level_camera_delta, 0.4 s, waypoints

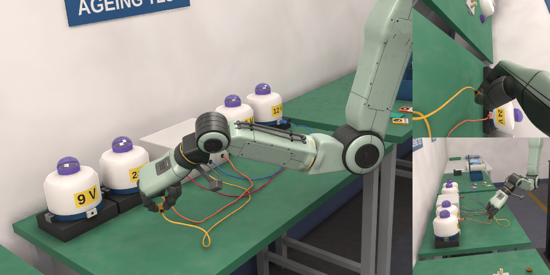R -154 546 1062, -9 84 53, -98 1 -19, 0, tips 20 44 149, 21 71 151, 8 54 76, -13 51 67. Base. Camera 1446, -3 34 94, 100 8 0

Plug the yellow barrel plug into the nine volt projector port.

R387519498500447501500t502513496i502486496m500500500r500500501 B500500500
